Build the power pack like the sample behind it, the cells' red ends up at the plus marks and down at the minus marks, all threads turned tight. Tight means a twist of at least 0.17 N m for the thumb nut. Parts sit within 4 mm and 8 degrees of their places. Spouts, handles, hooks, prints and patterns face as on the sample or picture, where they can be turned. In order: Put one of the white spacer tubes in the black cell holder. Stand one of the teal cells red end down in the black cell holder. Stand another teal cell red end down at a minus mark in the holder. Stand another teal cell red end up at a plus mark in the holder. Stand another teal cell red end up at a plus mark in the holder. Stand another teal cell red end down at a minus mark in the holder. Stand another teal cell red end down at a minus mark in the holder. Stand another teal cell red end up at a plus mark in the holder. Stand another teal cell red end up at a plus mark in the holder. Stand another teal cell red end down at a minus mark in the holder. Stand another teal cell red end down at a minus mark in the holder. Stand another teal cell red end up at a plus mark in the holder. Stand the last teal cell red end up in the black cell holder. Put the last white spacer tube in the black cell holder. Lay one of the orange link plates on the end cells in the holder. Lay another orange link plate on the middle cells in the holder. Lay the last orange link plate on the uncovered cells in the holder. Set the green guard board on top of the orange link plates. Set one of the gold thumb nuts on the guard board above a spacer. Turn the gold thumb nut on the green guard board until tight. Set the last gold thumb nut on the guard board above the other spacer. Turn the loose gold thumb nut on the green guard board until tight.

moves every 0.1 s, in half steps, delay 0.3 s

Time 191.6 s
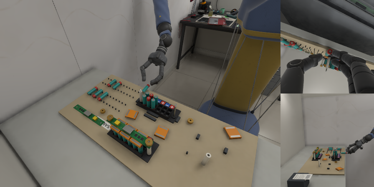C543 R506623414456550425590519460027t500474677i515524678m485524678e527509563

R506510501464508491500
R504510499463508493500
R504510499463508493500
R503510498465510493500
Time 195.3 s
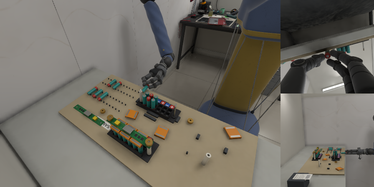C543 R503628411448500415581469451006t500483676i515517678m485508677e512536525

R503488500
R503480498503500500500e504486522
R504468492511498502500e508466541
R505460486521496505500
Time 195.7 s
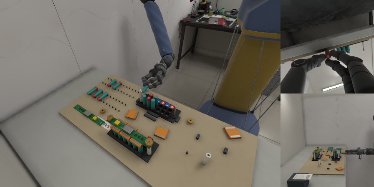C543 R503627411448500415581469451003t500485676i515517678m485504675e512536525

R507456480527494507500
R511454475533492508500
R510454473537492507500
R510454473539492506500
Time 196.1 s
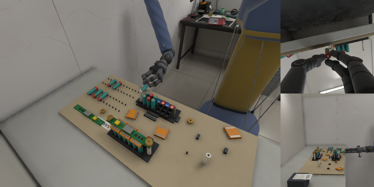C543 R504622409449506414582475449003t500485676i515517678m485503675e513529533

R511454475539490506500
R513454473537490507500
R512454472537490507500
R509456471536490506500
